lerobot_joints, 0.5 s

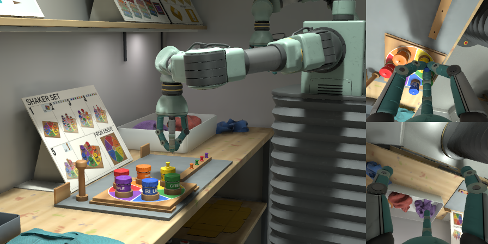R joints -27 133 28 114 -81 84 105, 408 -325 306, 0 0 -100, 0 100 0, 142, tips 0 -82 147, 71 41 147, -71 41 147. L joints 77 69 -80 119 -131 109 -105, 403 356 128, 0 0 -100, -50 -87 0, 4, tips 0 9 146, 8 -5 146, -9 -5 145. Torso joints 396. Base. Camera -368 1642 447, 49 -86 -16, -87 -50 0
{"right_j1.pos": -26.7, "right_j2.pos": 132.7, "right_j3.pos": 28.4, "right_j4.pos": 114.4, "right_j5.pos": -81.1, "right_j6.pos": 84.0, "right_j7.pos": 105.1, "right_grip.pos": 100, "right_thumb_x.pos": 0.0, "right_thumb_y.pos": -81.8, "right_thumb_z.pos": 146.7, "right_index_x.pos": 70.7, "right_index_y.pos": 40.8, "right_index_z.pos": 146.7, "right_middle_x.pos": -70.7, "right_middle_y.pos": 40.8, "right_middle_z.pos": 146.7, "left_j1.pos": 76.8, "left_j2.pos": 69.1, "left_j3.pos": -80.3, "left_j4.pos": 119.0, "left_j5.pos": -130.7, "left_j6.pos": 109.2, "left_j7.pos": -105.4, "left_grip.pos": 3, "left_thumb_x.pos": 0.0, "left_thumb_y.pos": 9.3, "left_thumb_z.pos": 145.5, "left_index_x.pos": 8.3, "left_index_y.pos": -4.9, "left_index_z.pos": 145.8, "left_middle_x.pos": -9.4, "left_middle_y.pos": -5.1, "left_middle_z.pos": 145.5, "t1.pos": 395.6, "forward.pos": 0.0, "left.pos": 0.0, "turn_left.pos": 0.0}

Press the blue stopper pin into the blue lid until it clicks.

{"right_j1.pos": -26.9, "right_j2.pos": 132.8, "right_j3.pos": 28.5, "right_j4.pos": 114.2, "right_j5.pos": -81.1, "right_j6.pos": 84.0, "right_j7.pos": 105.0, "right_grip.pos": 100, "right_thumb_x.pos": 0.0, "right_thumb_y.pos": -81.8, "right_thumb_z.pos": 146.7, "right_index_x.pos": 70.7, "right_index_y.pos": 40.8, "right_index_z.pos": 146.8, "right_middle_x.pos": -70.7, "right_middle_y.pos": 40.8, "right_middle_z.pos": 146.8, "left_j1.pos": 75.3, "left_j2.pos": 84.2, "left_j3.pos": -80.5, "left_j4.pos": 107.0, "left_j5.pos": -125.1, "left_j6.pos": 103.2, "left_j7.pos": -126.3, "left_grip.pos": 0, "left_thumb_x.pos": 0.0, "left_thumb_y.pos": -2.3, "left_thumb_z.pos": 139.3, "left_index_x.pos": -6.8, "left_index_y.pos": 4.1, "left_index_z.pos": 135.7, "left_middle_x.pos": 6.0, "left_middle_y.pos": 3.8, "left_middle_z.pos": 135.6, "t1.pos": 395.6, "forward.pos": -0.1, "left.pos": 0.0, "turn_left.pos": 0.0}
